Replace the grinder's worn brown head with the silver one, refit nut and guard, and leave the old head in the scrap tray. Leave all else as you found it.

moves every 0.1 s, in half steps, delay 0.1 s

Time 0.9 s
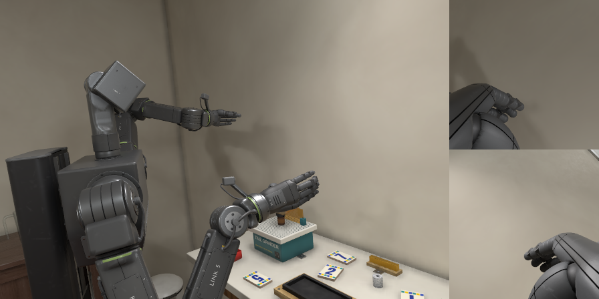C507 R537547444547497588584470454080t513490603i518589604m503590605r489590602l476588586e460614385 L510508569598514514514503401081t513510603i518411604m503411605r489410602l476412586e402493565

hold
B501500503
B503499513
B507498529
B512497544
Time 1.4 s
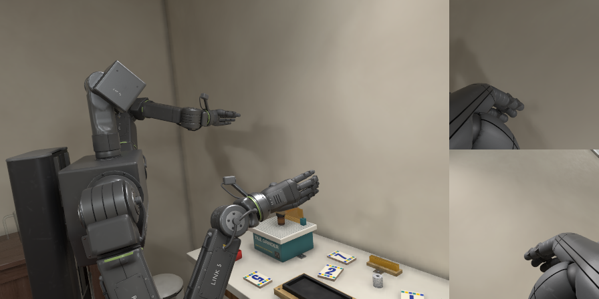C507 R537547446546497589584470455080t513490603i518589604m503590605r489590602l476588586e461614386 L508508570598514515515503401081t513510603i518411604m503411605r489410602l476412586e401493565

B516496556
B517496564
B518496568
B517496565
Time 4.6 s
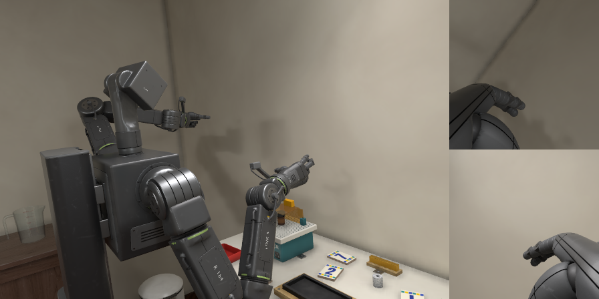C507 R546547493512497599595470488080t513490603i520589604m505590605r491534567l482533569e496614410 L475508599586514549549503413081t513511603i520411604m505411605r492466556l482467550e376493556

Rl500501489
Rr500500498
Rr500501497l500500499 Le504488490
Rl500500499 Le507472474
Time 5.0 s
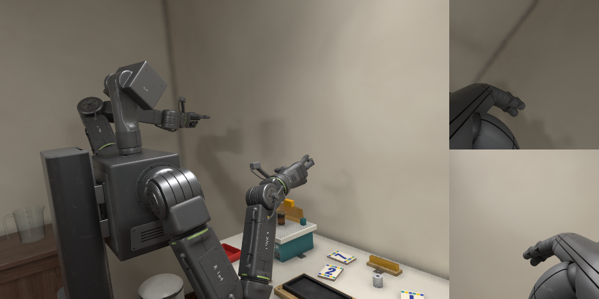C507 R546547493512497599595470488080t513489603i520589604m505590605r492533559l482532551e496614410 L475508599586514549549503413081t513511603i520411604m505411605r492466556l482467550e376493556

Rt500502501i500496501m500498500r500500498 Lt500498500i500504501m500502500e510462463
R502508496492496500500t500507501i500490501m500493500 L502510494488502495500t500493501i500510501m500507500
R504520496482490503500t500511501i500486501m500488500 L504526492473502487500t500488501i500514501m500512500
R506534498470482503500t500513501i500488500m500488500 L510548492451504476500t500485501i500512500m500512500
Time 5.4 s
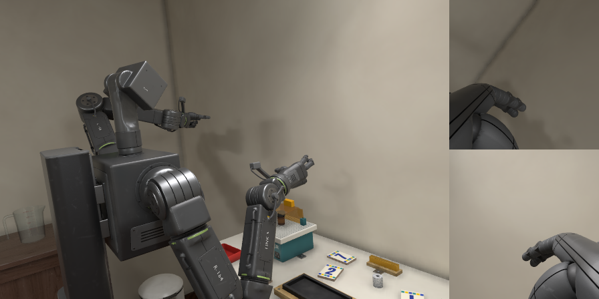C507 R546548493510499599595470490076t513494604i520581606m505585605r492534556l482532550e498613407 L475509599587514548549499413076t513506604i520419606m505415605r492466556l482467550e377489552

R506542500464478506500t500512500i500489500m500488500 L514568489430506467500t500487500i500511500m500512500
R506546498460476506500t500511500i500496500m500489500 L519582485414508460500t500488500i500511500m500512500
R506546498458476506500t500505500i500496500m500495500 L521590481406508454500t500489500i500510500m500512500
R506548498458476506500i500499500m500499500 L525586477402508450500t500495500i500505500m500505500
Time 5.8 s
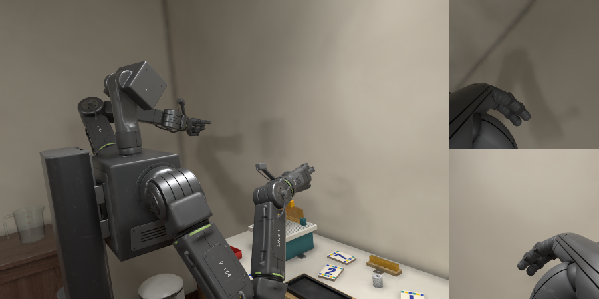C507 R547554493500515599596472504050t513507605i520570606m505571605r492534555l482532550e505607398 L477518597590515541544465417048t513491605i520432606m505429605r492466556l482467550e376494557

R508550498456476504500t501515498i500491499m500493499r500500499l500501499 L527580473402508448500t500497500i500503500m500505500
R508548498456474504500t500502500i500499500m500498500r499500500l500501500 L531572469402508446500i500502500m500502500
R508548498456474506500m500499500r500500501 L533564467404506446500t501485497i500509498m500508498r500500498l500500499
R508548498458476506500i500503500r500500501l500500501 L534558464404506446500t500498500i501500500m500501500r500500499l501500500
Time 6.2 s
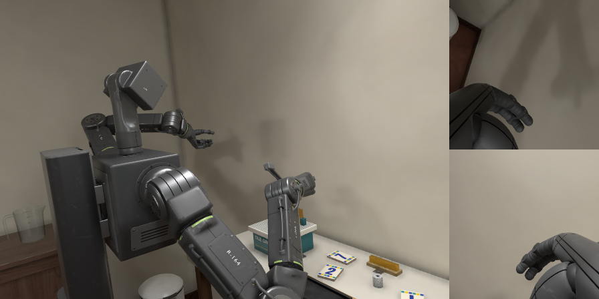C507 R548564493485541590594479525037t513516604i520565605m505566605r491534555l482533550e517592386 L482533593595506530520414454034t513485605i520439606m505437605r492466556l482467550e372514569

R508550500458476506500 L536552462404506446500i500498500e498620538
R508550500458476506500 L536544462402504446500r500500501l500500501e499610528
R508550500458476506500 L536536464402502446500e501588518
R506548500462478504500 L538530464402502446500e503566512
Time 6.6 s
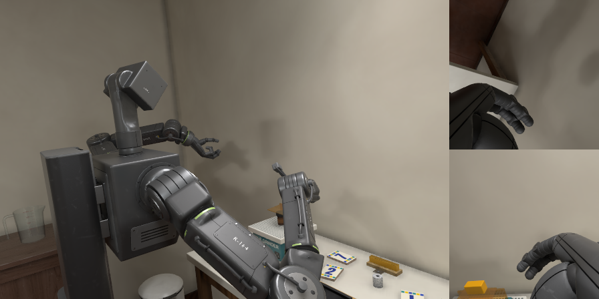C507 R548572493474557578591488540043t513512605i520567605m505567605r492534556l482533550e522585384 L487540588596495528495400499031t513482604i520439605m505438605r492466555l482467550e372528573

R504546500468482503500 L538526464402500446500
R502536498478486503500 L539522466402500448500
L537518470400498450500
L537514474400498454500
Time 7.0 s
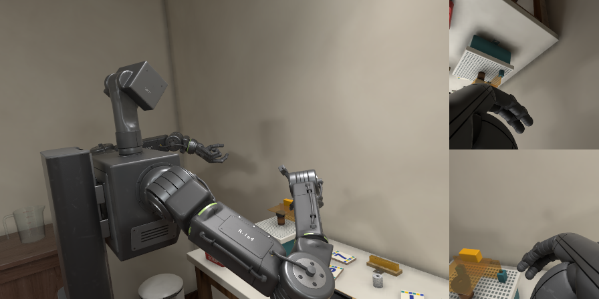C507 R549580493464570562586500551043t513511605i520567605m505567605r492534556l482533550e526580386 L495545582592483535465425555032t513483605i520439605m505438605r492466556l482467550e373539576

L537510478398498457500
L537508480396498459500
L537510482396498459500
L537508482394498463500
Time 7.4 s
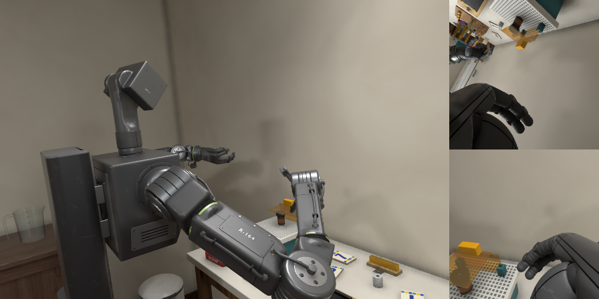C507 R549581493463571560586500552043t513511605i520567605m505567605r492534556l482533550e527580387 L501547579587485547451476584032t513483605i520439605m505438605r492466556l482467550e378553577

L539510484394498469500
L541510486393500475500
L543512486393500477500
L545516486391500481500
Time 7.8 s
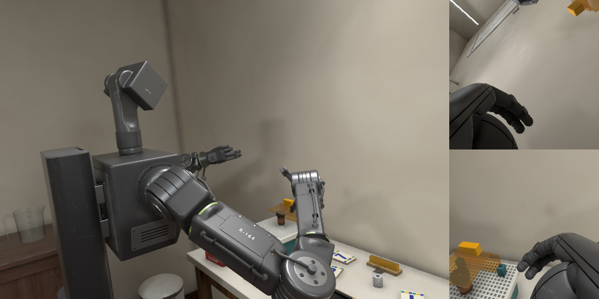C507 R549581493463571560586500552043t513511605i520567605m505567605r492534556l482533550e527580387 L507549577585500552451536580032t513483605i520439605m505438605r492466556l482467550e385563578

L547518484389500487500
L549520482390500493500
L553524478390502497500
L555526474390504503500
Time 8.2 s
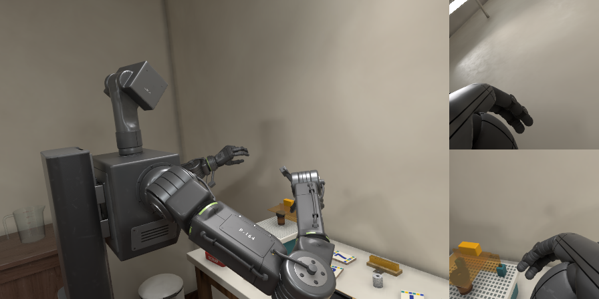C507 R549581493463571560586500552043t513511605i520567605m505567605r492534556l482533550e527580387 L515552575586524545455578543032t513483605i520439605m505438605r492466556l482467550e395570578

L555528470390504507500e570522503
L556530461391506515500e572506505
L560532451393508523500e576498507
L560532443393510529500e580490506
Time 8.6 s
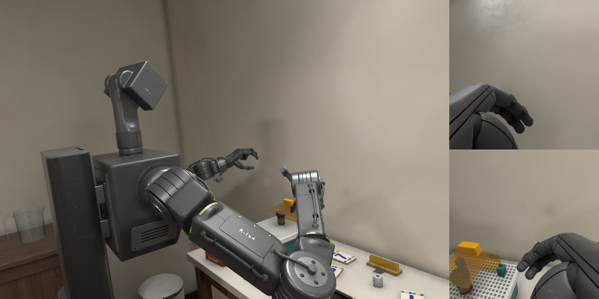C507 R549581493463571560586500552043t513511605i520567605m505567605r492534556l482533550e527580387 L523557570586546524453588498032t513483605i520439605m505438605r492466556l482467550e403573579

L559532435393512533500e580488504
L555530425398514543500
L554526413404516552500
L548526410413520558500
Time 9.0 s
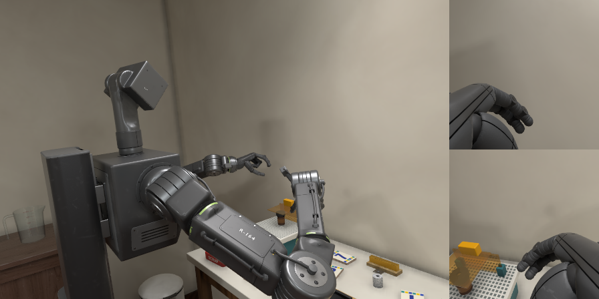C507 R549581493463571560586500552043t513511605i520567605m505567605r492534556l482533550e527580386 L533563560576563486438565455032t513483605i520439605m505438605r492466556l482467550e416571579

L544526410421520560500
L538532420438518549500
L535538432457512534500
L532550449475508519500
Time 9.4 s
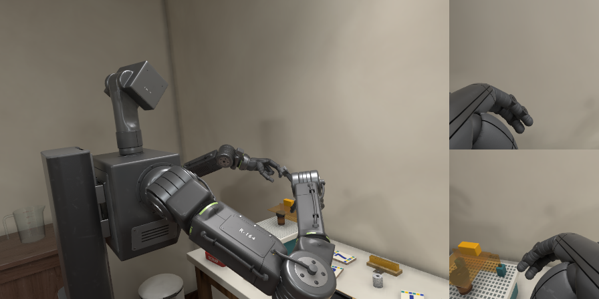C507 R549581493463571560586500552043t513511605i520567605m505567605r492534556l482533550e527580386 L540568545552569449420519443032t513483605i520439605m505438605r492466556l482467550e431567578

L528556461
L521546475
L511528485
hold
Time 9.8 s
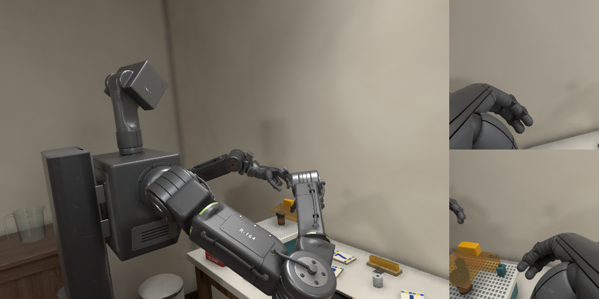C507 R549581492463571560586500552043t513511605i520567605m505567605r492534556l482533550e527580386 L545576538544567440417505444032t513483605i520439605m505438605r492466556l482467550e437570575

hold
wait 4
R496498500 L496496500
hold
hold
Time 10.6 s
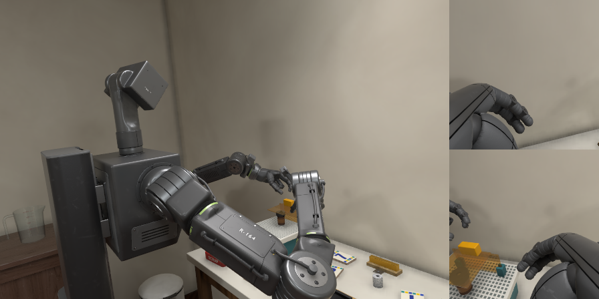C507 R549581492463570561586500552043t513511605i520567605m505567605r492534556l482533550e527580386 L546578537545567440417505444032t513483605i520439605m505438605r492466556l482467550e438571574

L496498500
hold
hold
L498514492t500497500m500501500
L499530486t500491499i500503500m500504499r500500499l500500499
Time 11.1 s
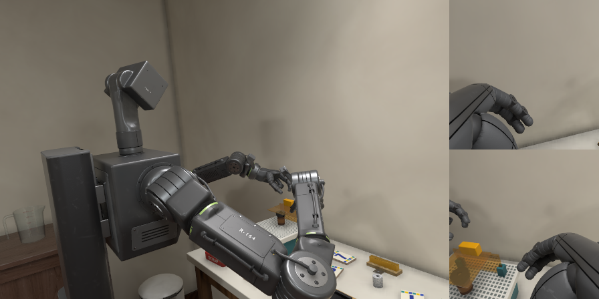C507 R549581493463570561586500552043t513511605i520567605m505567605r492534556l482533550e527580386 L546578537545567440417505444032t513483605i520439605m505438605r492466556l482467550e437571574

L501544482t500498500i500502500m500502500r500501500
L503548480t500501500e504520490
L503544484
L501538486l501500500
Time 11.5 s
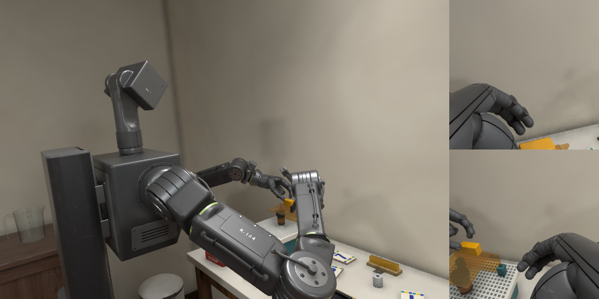C507 R549581493463570561586500552043t513511605i520567605m505567605r492534556l482533550e527580386 L546584534545567440417505444027t513480604i520441605m505440605r492467556l482467550e438574573

L502526492r500499500
L500514494
hold
hold
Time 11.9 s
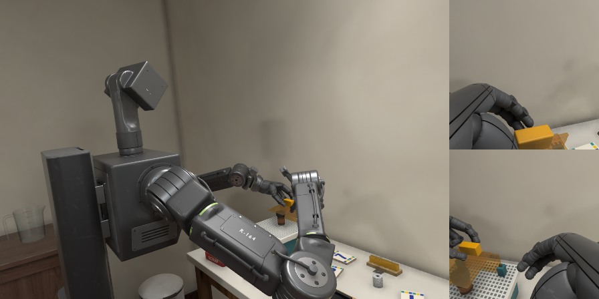C507 R549581493463570561586500552043t513511605i520567605m505567605r492534556l482533550e527580387 L547589533545567440417505444028t513481604i520441605m505440605r492466556l483467550e438576572

hold
Lt500497500i500502500m500503500
Lt500495500i500504500m500505500
Li500504500m500505500
Lt500496500i500505500m500505500
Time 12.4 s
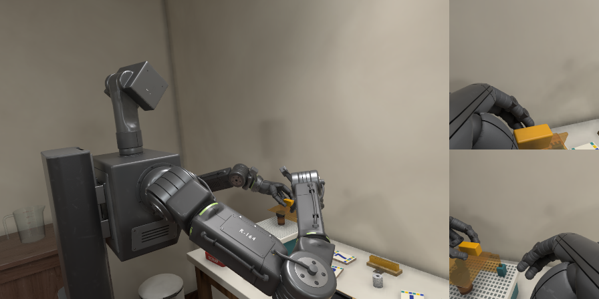C507 R549581493463570561586500552043t513511605i520567605m505567605r492534556l482533550e527580386 L547589533545567440417505444020t513477604i520444605m505445605r492466556l483467550e438576572

Lt500496500i500505500m500505500
Lt500496500i500505500m500505500
Lt500496500i500505500m500501500
Lt500497499i500502499m500502499
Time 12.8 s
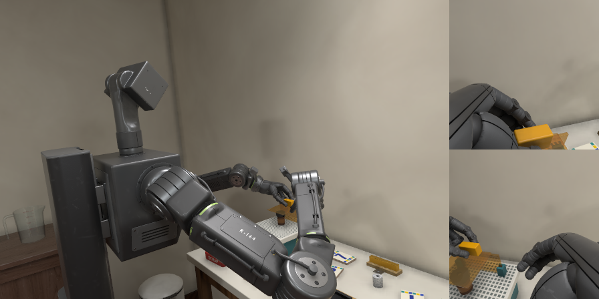C507 R549581493463570561586500552043t513511605i520567605m505567605r492534556l482533550e527580387 L547589533545567440417505444013t513474605i520448606m505448606r492466556l483467550e438576572

Lt501491497i499504498m500505497r500500498l500500499
Lt501486495i499506497m500508496l500500498
L498496500t501486495i499507498r500500497
L500482502498500504500i499507498m499508497l500500498
L502466504494500508500r500500498l500500498
L502444504494500508500r500500498
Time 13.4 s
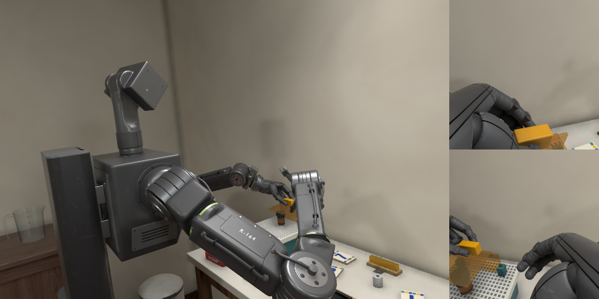C507 R549581493463570561586500552043t513511605i520567605m505567605r492534556l482533550e527580386 L547587533543567440417503444011t513473604i520449605m505449605r492466552l482467547e439575572

R496498502498502498500 L496428506r500500498l501499498
R491500518490508496500 L477424521
R484500537478514493500e531500561 L454432542m500507497r500500498l500500498
R476500555467520489500e548486588 L431454565
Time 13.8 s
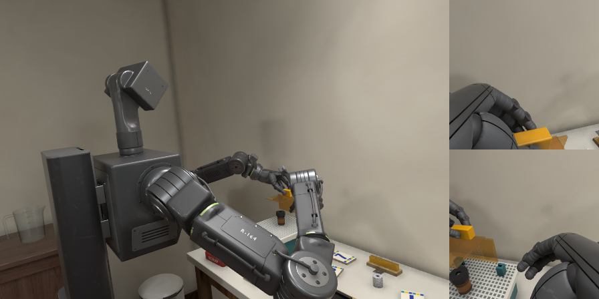C507 R549581494465572559587501550043t513511605i520567605m505567605r492534556l482533550e527581388 L546577535542567439417500444011t513473604i520449605m505449605r492466550l483466545e440571574

R473498565461524488500e561464599 L414472582
R471496569461526488500e575412601 L404488592r500499498l500499499
R469496571459526486500e584350598 L398494595
R473498567459526486500e577298605 L396498595
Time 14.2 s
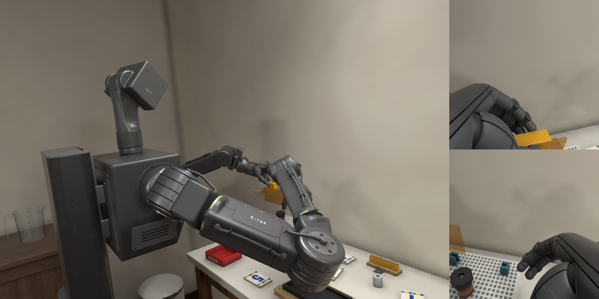C507 R545582504476585547592505538043t513511605i520567605m505567605r492534556l482533550e536576402 L533573548542567439417501444011t513473604i520449605m505449605r492466548l482466543e427567580

R477502563457528486500 L398496593
R483504559457530486500e520278635 L406498586r499499499
R485506557457530484500e487296653 L419496574
R488510555457528484500e459322658 L446498548
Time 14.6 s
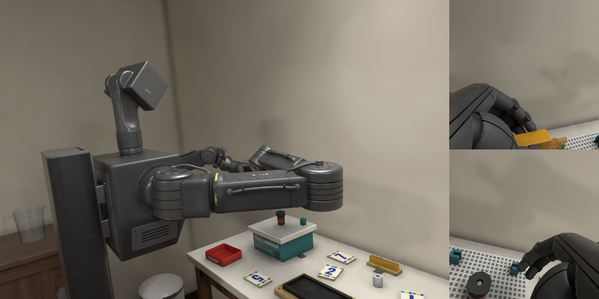C507 R540583515487595529597506524043t513511605i520567605m505567605r492534556l482533550e546545421 L517573562542567438417500444011t513473604i520449605m505449605r492465547l482465543e408562583

R490516554457528484500e437360661 L471498525
R490520550459526486500e425398654 L488498509
R490522544465524486500e422430636
R491514530476516491500e442462593
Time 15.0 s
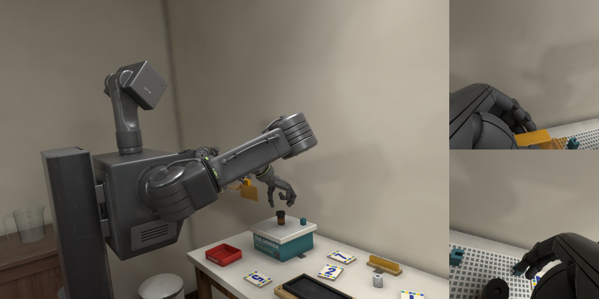C507 R539586524497600508600503508043t513511605i520567605m505567605r492534556l482533550e539520446 L512573567542567438417500444011t513473604i520449605m505449605r491465547l482465543e401560583

R495506514e466482552
hold
hold
hold
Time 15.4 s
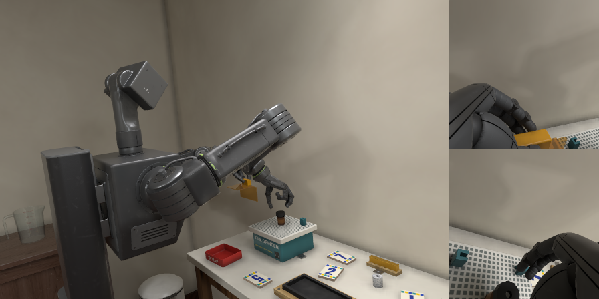C507 R538588526500600500600500503043t513511605i520567605m505567605r492534556l482533550e531515457 L512573567542567438417500444011t513473604i520449605m505449605r491465547l482465543e400559583

hold
hold
hold
L500498494
R500500494
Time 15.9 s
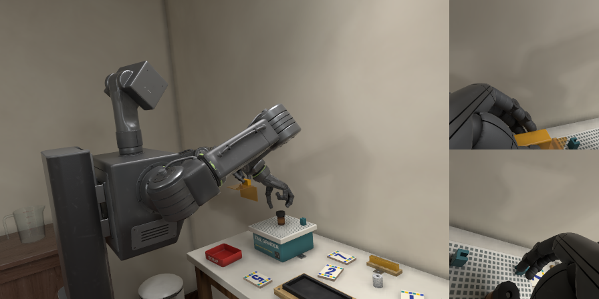C507 R538588526500600499600500503043t513511605i520567605m505567605r492534556l482533550e531515457 L512573568542567438417500444011t513473604i520449605m505449605r491465547l482465543e400559583

hold
hold
hold
R500512496t500503500i500497500m500498500e494498508
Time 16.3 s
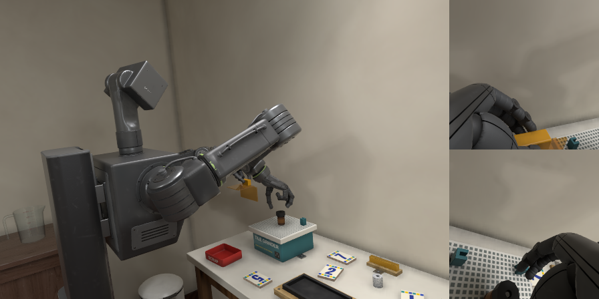C507 R538588526500600500600500503043t513511605i520567605m505567605r492534556l482533550e531515457 L512573567542567438417500444011t513473604i520449605m505449605r491465547l482465543e400559583

R502526496t500505499i500498500r500500499l501500499e489496515
R502534496t500502500e491502516
R500534496i500499500
hold
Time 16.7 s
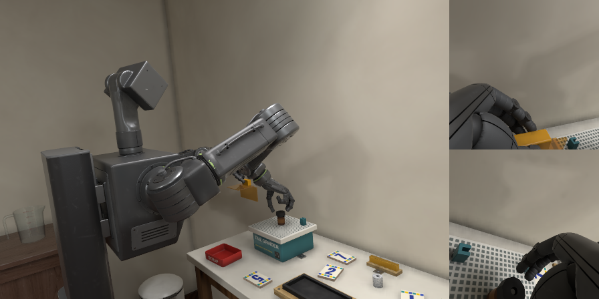C507 R538592526500600499600500503038t513515604i520565605m505565605r492534555l482533550e530514458 L512573567542567438417500444011t513473604i520449605m505449605r491465547l482465543e400560583

R500512496l500500501
hold
hold
hold
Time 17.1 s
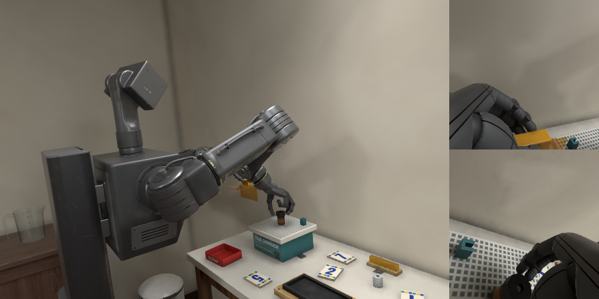C507 R538594526500600500600500503038t513514605i520564605m505565605r492534555l482533550e530515459 L512573567542567438417500444011t513473604i520449605m505449605r491465547l482465543e400560583

Rt500503500i500498500m500497500
Rt500505500i500492500m500492500
Rt500505500i500495500
Rt500505500i500495500
Rt500505500i501500500m500501500
Rt500505500m500501500
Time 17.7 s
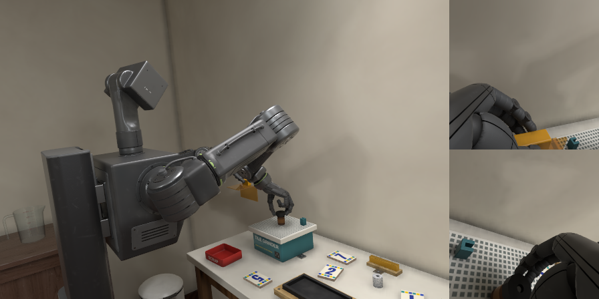C507 R539594526500600500600500503027t513519605i520559605m505559605r492534555l482533550e530516459 L512573567542567438417500444011t513473604i520449605m505449605r491465547l482465543e400560583

Rt500507498i500496499m500495498l500500499
Rt501514496i499491498m500490497r500500498l500500498
R500500498500498498500t502520493i498488497m500488496
R500498498500484498500r500500497l501500498
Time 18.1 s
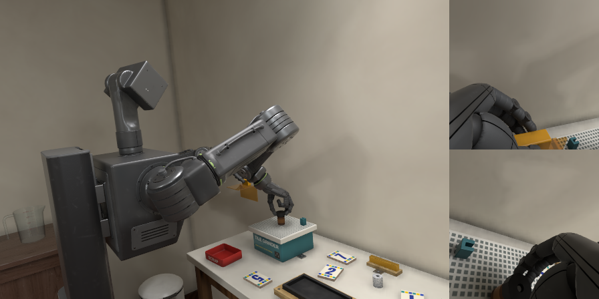C507 R538594526500600500600500503024t513521604i520558605m505558605r492534554l482533549e530516459 L512573567542567438417500444011t513473604i520449605m505449605r491465547l482465543e400560583

R498498498500466500500t502520493i498489497m500489496l501500498
R500498498502438500500t502520494r500500498e520492457
R500498498502414500500r500500498l500500498 Lt502486496i499507498r500499500
R498498498502396500500
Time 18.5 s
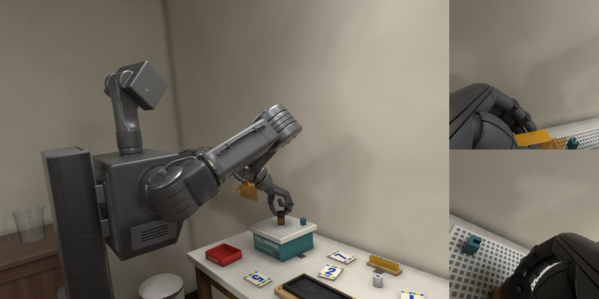C507 R539594526501600500595499530023t513521604i520558605m505557605r492533551l482533547e533514454 L512573567542567438417500444011t513473604i520449605m505449605r491464547l482465543e400560583

R498500498500388500500r500500498l500500498e533500422
R498500498500384500500
R498500498500384500500e533520424
R498500498500384500500t503521493r500501498l500501498e531534435
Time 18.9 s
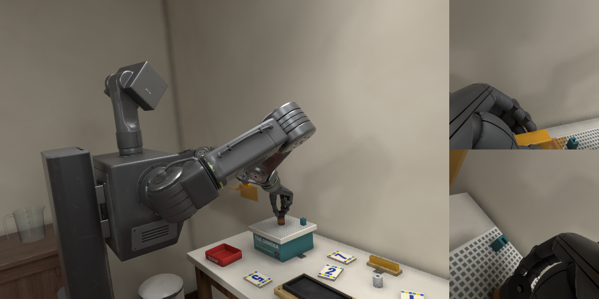C507 R539594526500600500566500575023t512521604i520557605m505557605r492533549l482533545e537514444 L512573567542567438417500444011t513473604i520449605m505449605r491464547l482465543e400560583

R498500498502384500500e531550443
R498500498504386500500e534580450
R498498498504390502500
R498498498504418502500r499501499l500501500
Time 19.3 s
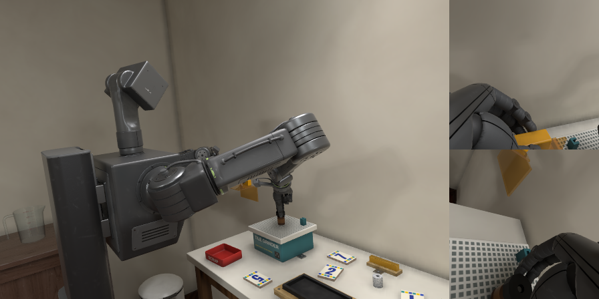C507 R539594526501600499509501600023t512521604i520557605m505557605r492534548l482534543e542521434 L512573567542567438417500444011t513473604i520449605m505449605r491464547l482465543e400560583

R496498498504450502500
hold
hold
R496498498
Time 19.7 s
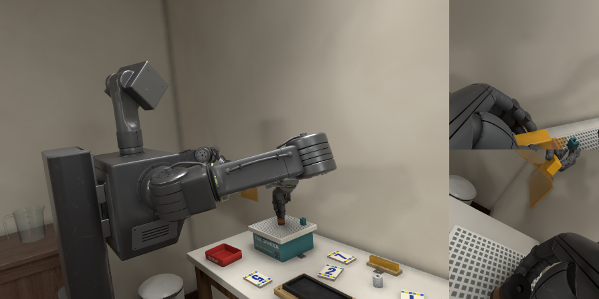C507 R539594526500600501480499598023t513521604i520557605m505557605r491535547l482535543e544531431 L513573567542567438417500444011t513473604i520449605m505449605r491464547l482465543e400559583

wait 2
R496500500t502517495i499491498m499492497r500501500
R498500502t501506498i500497499m500497499
R498500504t500499500i500501500m500501500r500499500
R498500508498502500500i500502500m501502500r500499500
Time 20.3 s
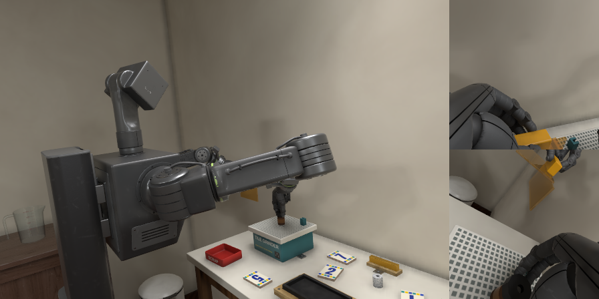C507 R539594526500600501480499598024t513520604i520557605m505557605r491536547l482535543e545531431 L512573567542567438417500444011t513473604i520449605m505449605r491464547l482465543e400559583

R509500516500510500500t500499500i500503500m500503500
R519500525500518500500i500503500m500503500
R524500535500522500500t500498499i500505500m500505500r500500501l500500501
R520498543500526500500t499500499m500505500r500499503l500499503
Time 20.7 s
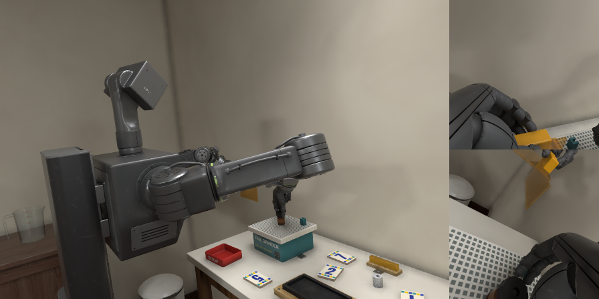C507 R540594528500600501484499599034t514513605i520560605m505560605r491535547l482535543e544531433 L512573567542567438417500444011t513473604i520449605m505449605r491464547l482465543e400560583

R504498544500526500500t499504499l501498504
R490498540500528500500t499507500r500499505l500499503
R475496527500528500500t502509500
R465496514502528500500t505509500l500500501
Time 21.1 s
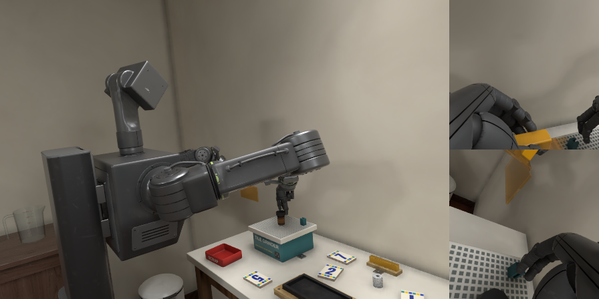C507 R542595535500600500497500600043t508509604i520564605m505564605r491533551l482534547e543529440 L513573567542567438417500444011t513473604i520449605m505449605r491464547l482465543e400560583

R462498496502528498500t508507500r500500502l500500501e483450517
R465500478500528498500t509501501
R478500463500528500500t508497502l501500501
R492500454500528500500t506493502r500501501
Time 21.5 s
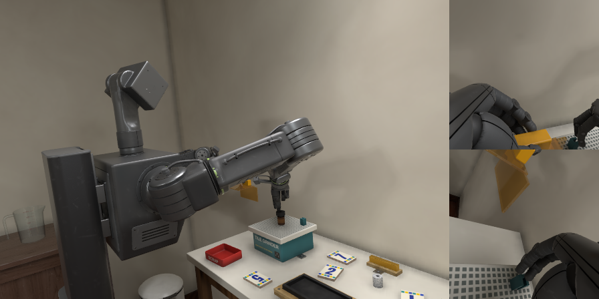C507 R537594536501600501512499599029t511522603i520564605m505565605r491533554l481534548e540522443 L512573567542567438417500444011t513473604i520449605m505449605r491464547l482465543e400559583

R512500453500528500500t503491501
R526500459500528500500t499490501l500500501
R539498472500528500500t496491501 Lt502485495m499506498
R543498486500528500500t494493500
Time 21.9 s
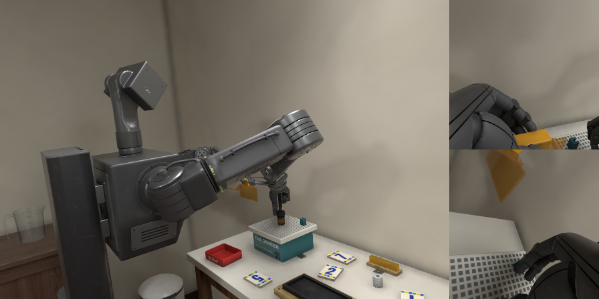C507 R537594530500600500527499596035t521517604i520564605m505565605r492534555l482534549e540519439 L512573567542567438417500444011t513473604i520449605m505449605r491464547l482465543e400560583

R544500504500526500500t492496500l500499501
R541500518500526500500t491501500e493502528
R527498531500526500500t492505500 L500500498
R512498538500526498500t495509499
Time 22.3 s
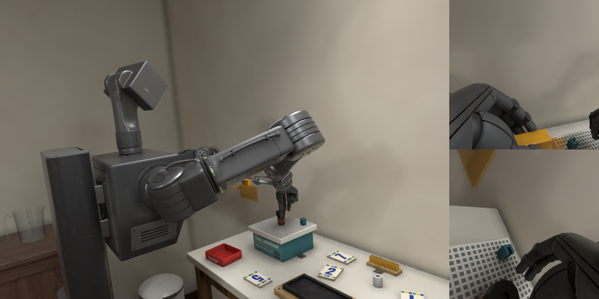C507 R545594530500600500543500590047t513504605i520564605m505565605r492534555l482533550e540519440 L512573567542567438417500444011t513473604i520449605m505449605r491464547l482465543e401560583

R494498536500528498500t498511499
R479498529502528498500t503512500
R467496514502528500500t507510500
R460498500502528500500t511505501
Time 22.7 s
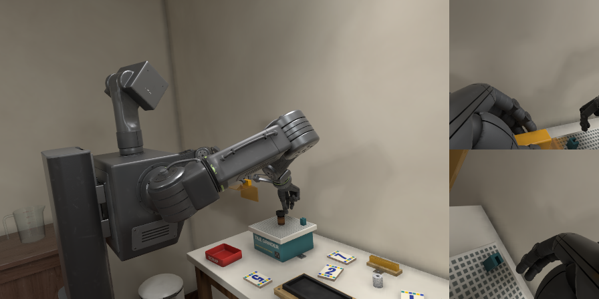C507 R545594535500600500555500583034t503517603i520564605m505565605r492534555l482533550e538519446 L513573567542567438417500444011t513473604i520449605m505449605r491464547l482465543e400560583

R461498480500528500500t511498501
R470500465500528500500t510492502
R486500455500528500500t506489502
R502500452500526500500t501488502e501490486
